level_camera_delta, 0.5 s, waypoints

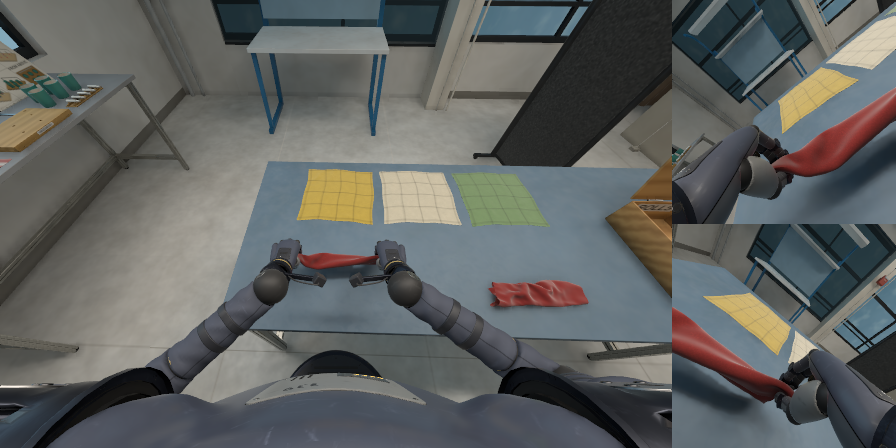R 134 627 314, 1 97 24, 2 -24 97, 0, tips 16 43 122, 21 58 125, 4 57 125, -12 53 122, -27 55 109. L -121 628 318, 0 97 24, -2 24 -97, 0, tips 16 -43 123, 22 -57 125, 4 -57 124, -12 -52 122, -27 -54 109. Base. Head 0 54. Camera 716, 0 81 58, 100 0 0

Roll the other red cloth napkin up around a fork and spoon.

R500522513496500500501t501511496i500491497m500497499r500501500l500500500 L500522512496500500501t501488495i499509497m500503498r500499500l500500500 B500500500 E500500
